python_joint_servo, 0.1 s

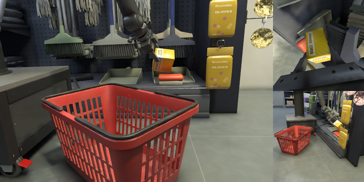R joints -16 106 9 53 -48 -23 -105, 689 330 330, 46 53 -71, 5 78 62, 69. Camera 689 -686 406, -11 96 -25, 99 10 -4
arm.servo_j([-0.280, 1.856, 0.164, 0.921, -0.843, -0.409, -1.839])
arm.gripper.move(0.069)

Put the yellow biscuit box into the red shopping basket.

arm.servo_j([-0.311, 1.892, 0.165, 0.843, -0.831, -0.342, -1.825])
arm.gripper.move(0.059)
